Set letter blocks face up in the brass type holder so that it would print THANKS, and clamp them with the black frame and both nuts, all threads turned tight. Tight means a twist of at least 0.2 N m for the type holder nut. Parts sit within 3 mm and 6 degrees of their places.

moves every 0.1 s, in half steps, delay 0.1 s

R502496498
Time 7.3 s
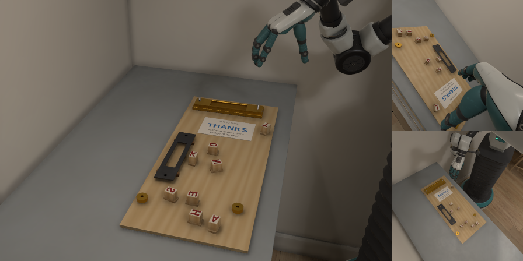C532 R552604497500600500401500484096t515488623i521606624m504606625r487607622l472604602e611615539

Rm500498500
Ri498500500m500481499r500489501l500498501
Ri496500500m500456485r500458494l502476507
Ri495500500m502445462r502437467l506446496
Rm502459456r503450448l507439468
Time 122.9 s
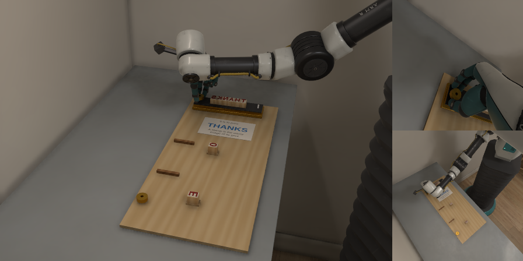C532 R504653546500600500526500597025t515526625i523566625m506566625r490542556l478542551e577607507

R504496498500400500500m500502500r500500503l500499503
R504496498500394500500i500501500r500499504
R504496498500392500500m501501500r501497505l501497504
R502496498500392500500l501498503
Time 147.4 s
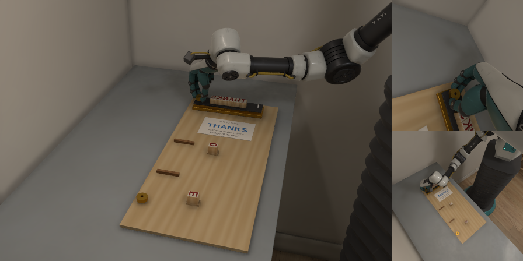C532 R504654545499600499471500596018t514529624i524562625m507563625r490541557l478542551e593615517

R502496498500618498500
R502496498500604496500r500502499
R502496498500588496500
R502496498500576498500
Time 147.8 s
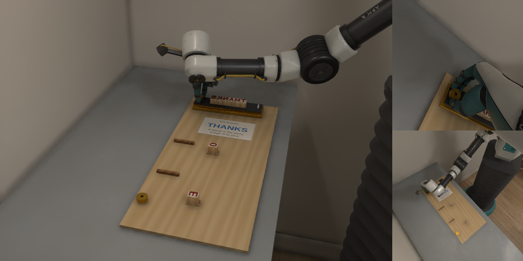C532 R504654546499600500535500594018t513529624i524562625m507563625r490543556l478542551e578607507

R504496498500554500500
R504496496500526500500t504511498
hold
R504496498498502498500
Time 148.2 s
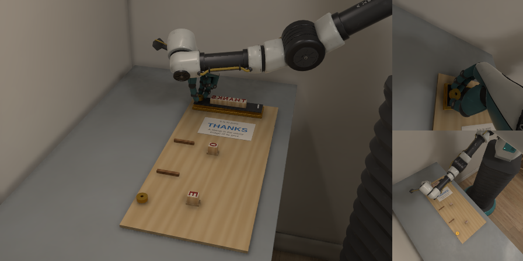C532 R504654545499600501562500579018t513530624i524562625m507564625r490543556l478542551e566596503

hold
Rt503509498i499497499
Rt503508498m499496499
R504496498500498500500t502505499i500498499m500497499
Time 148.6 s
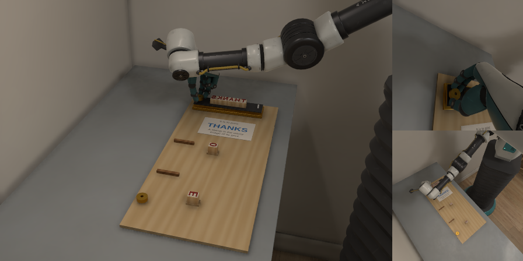C532 R504653545500600500562500578018t514530624i524562625m506564625r490543556l478542551e565595503

R502496498500490500500t500501500i500499500m500499500
R504496498500476500500t499498500i500501500m500501500
R502498498500454502500t500497500i500503500m500504500
R504498498500434502500t500496500i500504500m500504500
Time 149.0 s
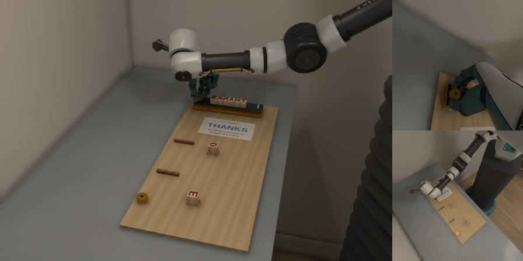C532 R504654545500600500549500587022t514527625i524564625m506565626r490543556l478542551e571601504

R504496500500420500500
R504496500500406500500i500503500m500501500r500498502l500499502
R502496500500398500500r500499504l500499503
R504496498500394502500t501500500r500498507l501498505
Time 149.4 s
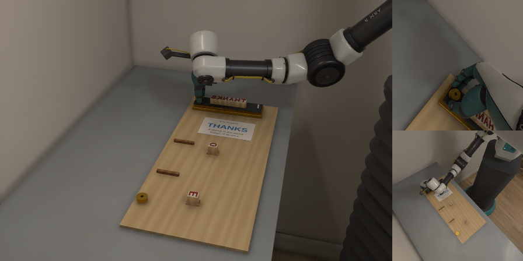C532 R504654545501600500489500599028t514525625i524568625m506568626r490542558l478541553e587613513

R502496498500392502500l501499503
R502496498500392502500r500500503l501498503
R500496498500392500500r500500502l501499503
R502496498498392500500r500500502
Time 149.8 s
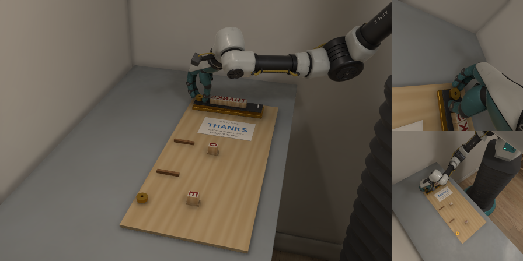C532 R504654545501600501424500565028t515525625i524568625m506568626r490541563l479539557e604613530

R502496498498396500500l500500502
R502496500498404502500r500500502
R500496500498410502500r500499501l500500501
R498496500498416500500
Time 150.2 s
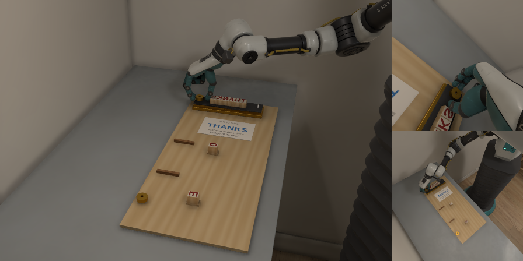C532 R505654545500600501400500502028t515525625i524568625m506568626r490541566l479539559e609602547

R498494500498424500500
R498494502498426500500
R500496502498426500500
R500496502498424500500
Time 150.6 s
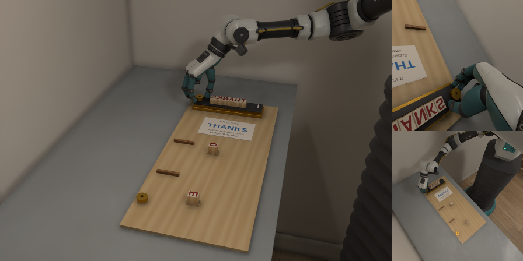C532 R504654546500600501413501451028t515525625i524568625m506568626r490540566l479539559e603595550

R500494498498434500500
R500494496498462500500
hold
R504496498500498500500
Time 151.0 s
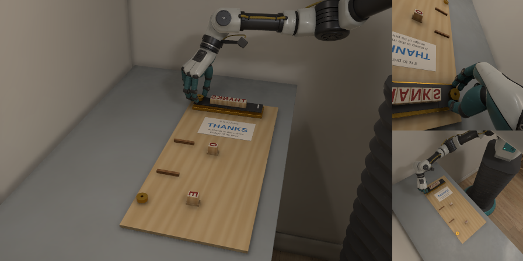C532 R504654545500600500431500428028t515525625i524568625m506568626r490540566l479539559e596594546

hold
hold
R502498498500506500500t500505500i500496500m500496500
R502498498500514500500t500506500i500495500m500495500
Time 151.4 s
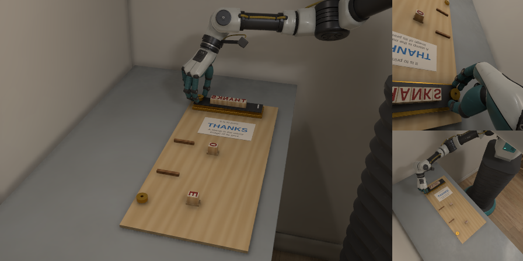C532 R504654545500600500431500428027t515526625i524568625m506567626r490540566l479539559e596594546

R502496498500526500500i500495500
R502496500500538500500t500504499i500499500m500498499
R502496500502556500500t501508497i499498499m500497498r500500498l500500498
R502496498502568500500t502511497i499496499m500496498r500500497l501500497
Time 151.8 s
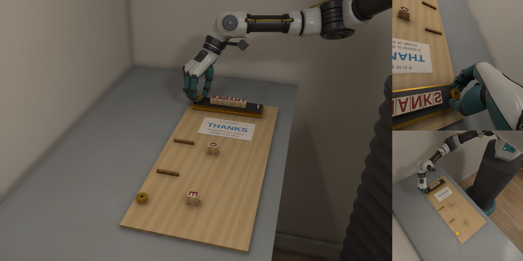C532 R504654546501600500414501448019t514530624i524565625m506564625r490540565l479539559e602595550

R502496496500574500500i499495498
R500496496500576502500i499494498m500495498r500500497l501501497
R500496496500578502500t502510497i499494498r500500497
R500496496500580500500l500500498
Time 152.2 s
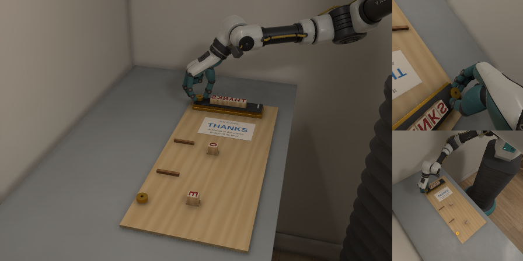C532 R504654546500600500400500497018t514531624i524564625m507563625r491540561l479540555e609600548

R500496496500594500500m499496499r500500497l500500498
R500496496502606500500
R500496498502616500500t503510498r499501497l500501498
R500496498502620498500
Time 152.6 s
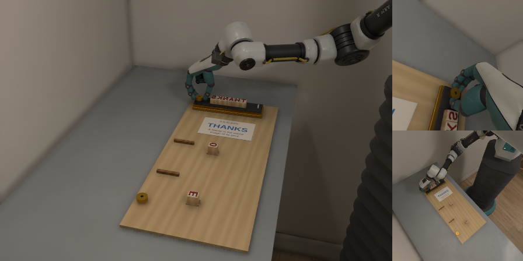C532 R504654546500600499421500562018t514530624i524564625m506562625r490540558l479540553e605612533

R500496498502620498500
R500496498502618498500t503511497r500501499l500501499
R500496498502620498500
R500496498500618498500
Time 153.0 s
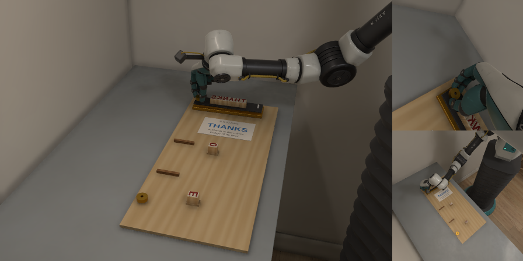C532 R504654545499600499492501600018t514530624i524563625m506562625r490541557l478541552e587613513

R500494498500602498500t503512497r500501499
R500494498502586498500
R500496500500574498500
R502494500500554498500
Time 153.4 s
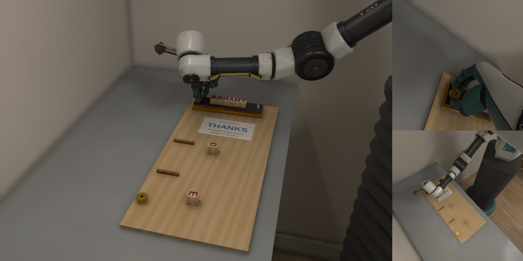C532 R504654545500600500552500586018t513530624i523563625m506562625r490542556l478541551e570600504

R504494498500528498500
hold
R504494500500502500500
hold
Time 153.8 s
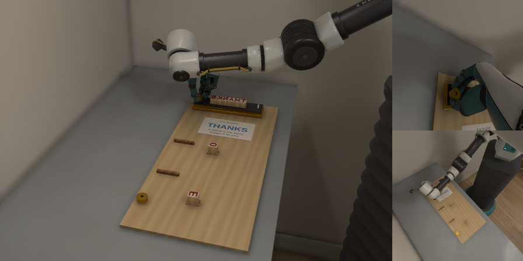C532 R504654545500600500562500579018t513530624i523563625m506562625r490542556l478541551e566596503

Rt506511497r500501500
R504496498500500500500
hold
hold
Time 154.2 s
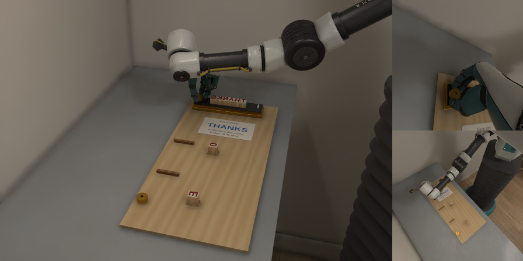C532 R504654545499600501562500578018t514530624i523564625m506562625r490543556l478541551e566596503

R502496500
Rt503509498i499496499m500498499
R502496500498492500500t501503500i500498500m500499500
R502496500498482498500t500499500i500501500m500501500
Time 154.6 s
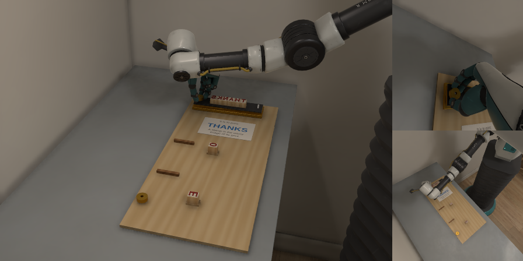C532 R504654545499600501561500579018t514530624i523564625m505562625r490543556l478541551e566597503

R502496500498460498500t500497500i500503500m500503500
R502496500500440498500t500497500i500504500m500504500
R504496498500424500500i500502500
R504496498500410500500i500499500
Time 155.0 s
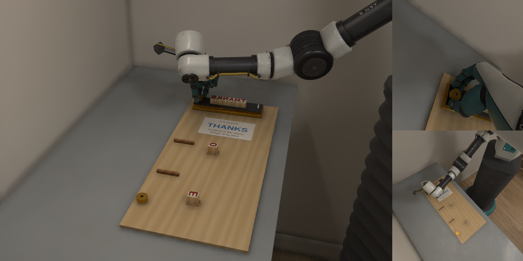C532 R504654546500600500529500596025t514527624i523568625m505566625r490543556l478541551e577607507

R504496498500400500500i500499500
R504496498500392500500t501499500m500501500r500500501l500500501
R504496498500392500500
R502496498498392500500i500501500r500499502l500499501
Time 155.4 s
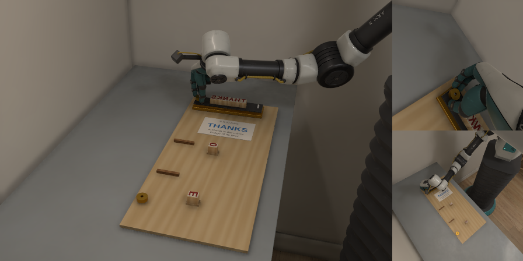C532 R504654546501600501459500591026t515526625i523566625m505567625r490543557l478541552e595615519

R500496498498392502500m501501500r500497504l501497503
R500496498498392502500i500501500r500499503l500499503
R502498498498394500500i500501500r500499502l500499503
R502496498498400500500r500500502l500500502
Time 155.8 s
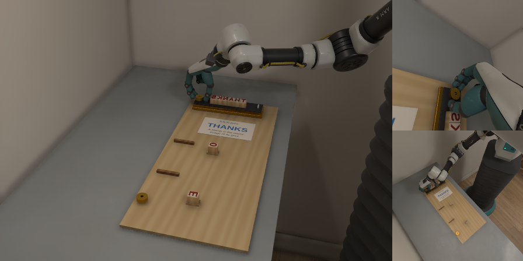C532 R504654545501600501408500539027t515525625i523568625m506568625r490541560l478540555e608609539

R500496498498408502500
R500494500498416502500r500500502l501500502
R500496500498422500500r500500502
R500496502498426500500l500500502
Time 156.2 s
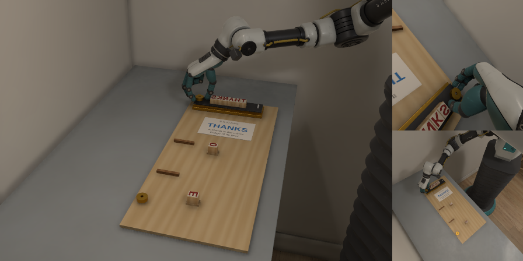C532 R505654545500600501402501479028t515525625i523568625m506568625r490541563l479539558e608598549

R498496500498426500500r500500502l500500502
R500496502498426500500r500500502
R500494498498428500500
R500494496498452500500r500500501
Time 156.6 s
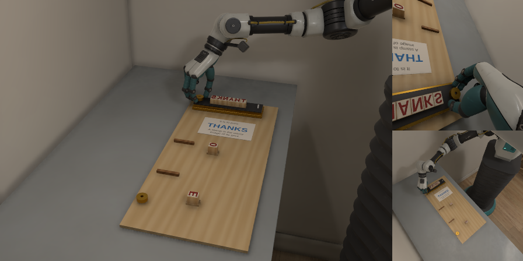C532 R504654546500600501425500434028t515525625i523568625m506568625r490541565l479539559e599595548

hold
hold
R504496500500500500500
hold
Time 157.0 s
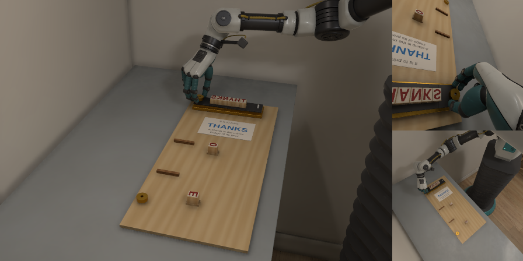C532 R504654545500600500431500428028t515525625i523568625m506568625r490541566l479539559e596595546

hold
R502496498500506500500t500506500i500496500m500495500
R502496498500514500500
R502496498500526500500i500496500
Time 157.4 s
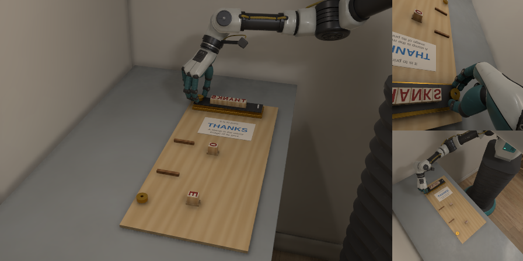C532 R504654546500600500428500430022t515528625i523565625m506565625r490541566l479539559e597594547

R502496498500538500500t500503499i500501500m500500499
R502498498502554500500t501507498i500499500m500499499r500500499l500500499
R502498498502566500500t502511496i499497498m500496498r500500497l501500497
R502496496500574500500t502510497
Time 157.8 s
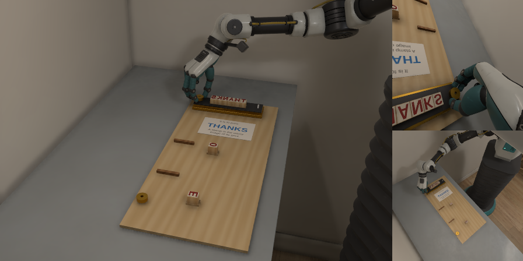C532 R504654546501600500412501453020t515530624i524565625m507565625r490541565l478539559e603595550

R500496496500576502500i499496499r500500497l501501497
R500496496500578502500m499494498r500500497l501500498
R500496498500580500500l500500498
R500496498500592500500i500496499r499500497l500500498
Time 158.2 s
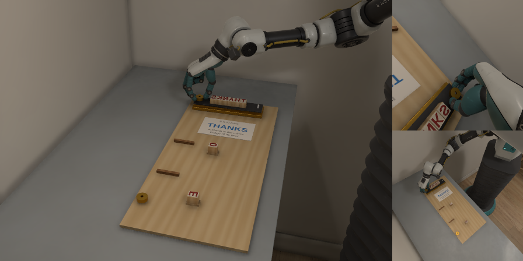C532 R504654546500600500401500511019t515531624i523565625m506564625r491540561l479539555e610603546

R500496498502606500500
R500496498502616500500t501510498i500495499r500501497l500501498
R498496498500620498500
R498496498500620498500
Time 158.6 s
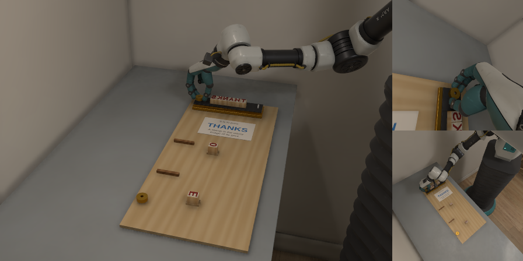C532 R504654546499600499436500577018t515530624i524563625m506563624r490541558l479540553e602614527

R500496498502618498500t502511497i499497499m500497499r499501499l500501498
R500496500502620498500
R500496500502618498500
R502496500500604498500r500501499
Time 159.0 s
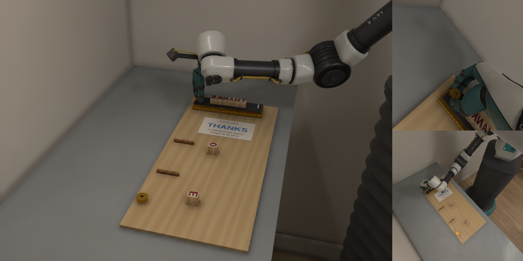C532 R504654545499600500511501599018t513530624i524563625m506563624r490542557l478541551e582610509

R502496498500586498500
R502496500500576498500
R502494500500556498500t505511497
hold
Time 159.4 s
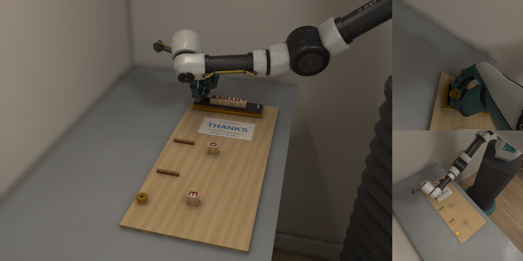C532 R504654545499600500559500580018t512530624i524563625m506563624r490543556l478541551e567597503

hold
hold
R504496498500500500500
Rt506511498i499496499
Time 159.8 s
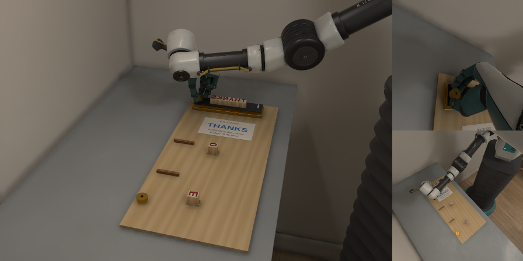C532 R504654545499600501562500579018t513530624i524563625m506564625r490543556l478541551e566596503

hold
hold
R502496500498492500500t504508498i499497499
R504496502498482498500t501503499i500499500m500499500
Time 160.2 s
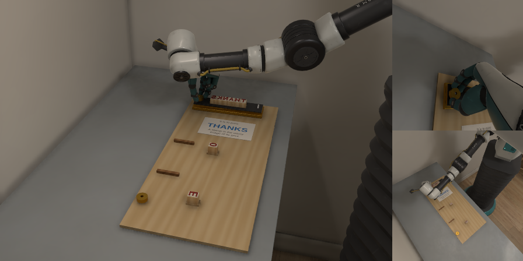C532 R504654545499600501561500580018t514531624i524564625m506564625r490543556l478541551e567597503

R504496502498458498500t500499500i500501500m500501500
R502496500498438498500t500497500i500503500m500503500
R504496500500422500500i500504500m500503500
R504496498500408500500i500502500
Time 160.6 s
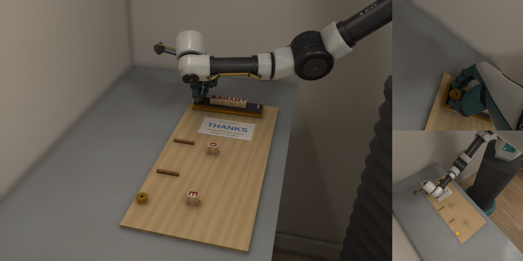C532 R504654546500600500527500596024t514527625i524566625m506566625r490543556l478541551e577607507

R506496498500398500500
R504496498500392500500
R504496498500392500500t500499500r500499502l500499501
R502498498498392500500
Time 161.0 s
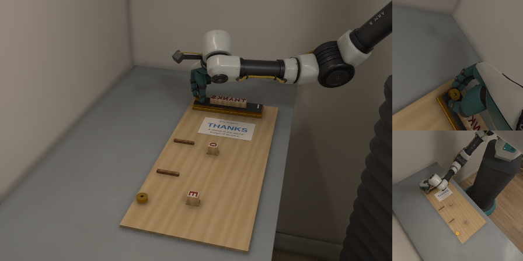C532 R504654546500600501457499590026t515526625i524567625m506567625r490542556l478541551e596615520

R502498498498392500500l500500501
R502496498498390500500i500501500r500499503l500500502
R502496496498392500500m501501500r500499504l501499505
R500496496498400500500l500499504
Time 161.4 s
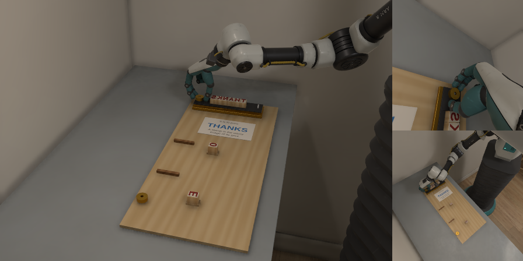C532 R504654546501600501407500538027t515526625i524567625m506567625r490541560l478540554e608608539

R500496498498406502500l500500502
R500496500498414502500r500500502l500500502
R502496500498420500500r500500502
R500496500498424500500r500500502
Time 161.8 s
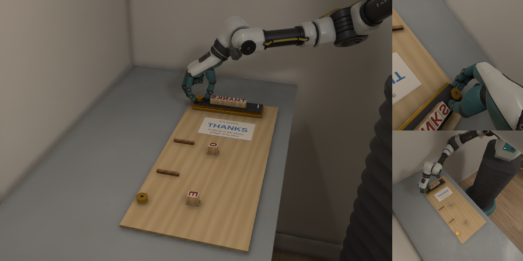C532 R504654545500600501402501478027t515526625i524568625m507568625r490540563l478540557e608598549

R500496500498424500500r500500502l501500502
R500494502498424500500r500500502
R500494498498430500500
R500494496498456500500l500499501
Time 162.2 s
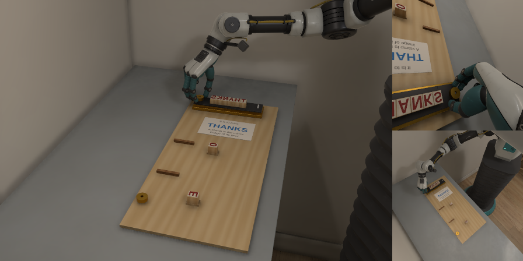C532 R504654546500600500426501433027t515526625i524568625m507568625r490540565l479540559e598595547

hold
R504496498500496500500
R504496498
hold
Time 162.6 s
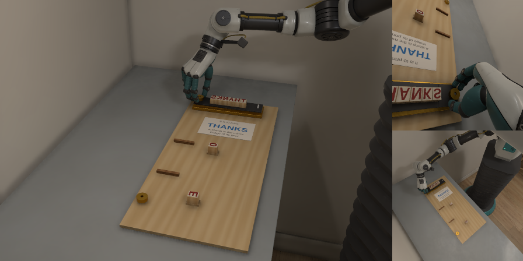C532 R504654546500600500432500427027t515526625i524568625m507568625r490540566l478539560e596594546

Rt500502500
R500496498500504500500t500505500i500496501m500496501
R500496496500510500500
R502496498500520500500i500495500m500495500
R502496498500532500500t501504499i500500499m500500499l501500499
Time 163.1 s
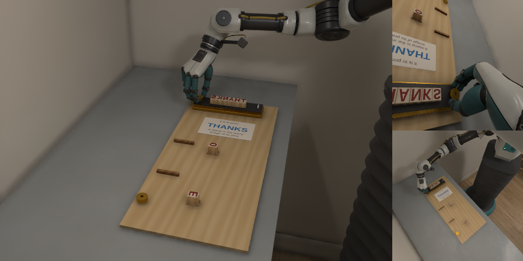C532 R504654545500600500428500430021t514528625i524565626m507565626r490540566l478539560e597595547

R502498498500548500500t501508497i500498498m500499498r500500498l501501498
R502498498502564500500t502511497i499497498m500498498r500500497l501500497
R502498496500574500500i499496499l501500497
R502496496500576502500t503510498i499495499m499497499r500500497l501500497
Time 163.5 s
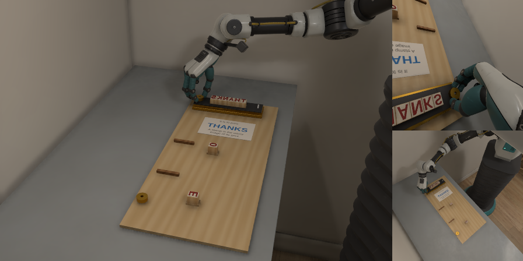C532 R504654546501600500411501454018t513531624i524564625m507564624r490540564l479539558e604595550

R500496496500576502500r500500497
R500496496502578502500m500496499l500500498
R500496496502586500500r500500497l500500498
R498496496502602500500l500500498
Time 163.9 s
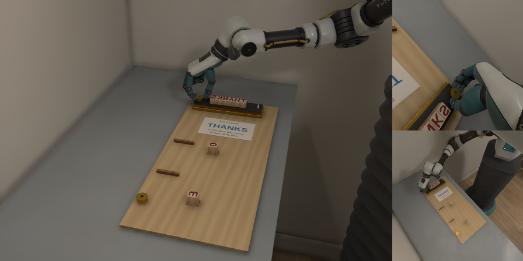C532 R505654546500600500401500513018t513531624i524564625m506563624r490540560l479539555e609604544

R498496496500614500500
R498496498502618500500r500501498l500501498
R498496498502618500500
R498496498502620498500
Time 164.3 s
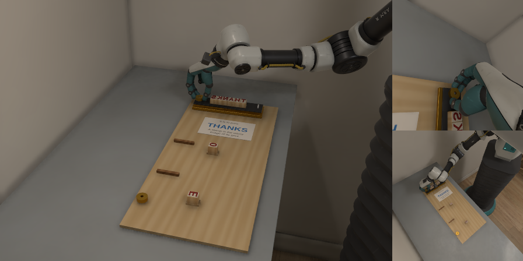C532 R504654546500600499437500578018t514530624i524564625m506562624r490541558l479540552e599615524

R498496498502618498500t504511497r499501499l500501499
R498496498502618498500
R500496498502610498500
R500496498502594498500t506511497r500502499l500501500
